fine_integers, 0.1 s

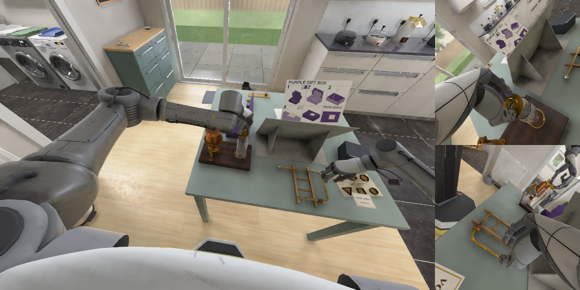R 521 -492 79, 0 0 -100, 4 100 0, 28, tips 15 28 134, 26 73 135, 7 73 135, -11 43 71. L 649 -44 228, 0 0 -100, -86 51 0, 28, tips 15 -28 134, 26 -72 135, 7 -72 135, -11 -47 60. Base. Camera 132 7 734, 62 9 -78, 14 -99 0
52083,-49167,7903,703,31404,6,2816,1492,2825,13384,2572,7255,13521,708,7268,13492,-1062,4307,7127,64883,-4384,22780,15495,-27285,-2,2820,1487,-2793,13385,2603,-7223,13535,682,-7244,13529,-1084,-4674,6031,0,0,0

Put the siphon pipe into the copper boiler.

52090,-49180,7904,697,31424,-34,2782,1481,2862,13441,2571,7252,13510,707,7268,13485,-1063,4325,7163,64616,-5066,22167,15509,-27282,18,1354,1287,-4894,12785,2384,-6208,13276,675,-6225,13188,-1082,-4602,6066,10,-25,-3
